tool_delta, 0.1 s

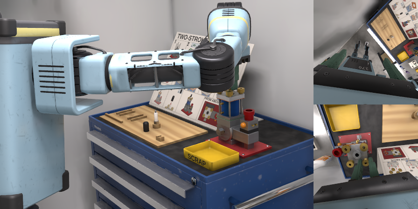R 198 385 1420, 0 100 0, -65 0 76, 18. L -305 80 1588, 0 100 0, 93 0 -38, 110. Base. Camera 558, -2 29 96, 100 6 0

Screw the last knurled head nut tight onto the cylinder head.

R499500500500500518491 L500500500 B500500500
